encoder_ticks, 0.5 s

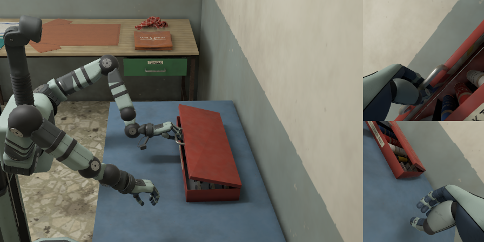R joints 166 29 -19 121 -14 -5 -48, 490 -310 155, 16 7 -99, 93 33 17, 19, tips 12 23 104, 18 55 105, 4 55 106, -11 55 102. L joints 119 17 32 109 13 73 -24, 632 119 120, 77 -1 -64, -64 0 -77, 0, tips 12 -39 103, 18 -44 105, 4 -39 104, -10 -37 101. Torso joints 660. Base. Camera 493 -1407 1132, 8 85 -52, 100 -8 3
3941,2383,1834,3419,1886,1994,1503,19,12,23,104,18,55,105,4,55,106,-11,55,102,3402,2247,2416,3292,2192,2883,1780,0,12,-39,103,18,-44,105,4,-39,104,-10,-37,101,660,0,0,2048

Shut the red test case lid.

3941,2383,1834,3419,1886,1994,1503,19,12,22,104,17,55,105,4,55,106,-11,55,102,3389,2219,2383,3288,2166,2912,1795,0,14,-45,100,17,-39,103,4,-38,104,-10,-37,101,660,0,0,2048
